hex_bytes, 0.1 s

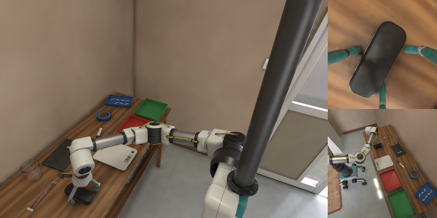R -319 916 527, -21 97 14, 36 -6 93, 97, tips 0 -55 200, 48 27 200, -47 28 199. Base. Camera 938, 6 58 81, 100 -10 0

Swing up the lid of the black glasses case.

7F47FB808800800800717800800800800800800800800800800800800
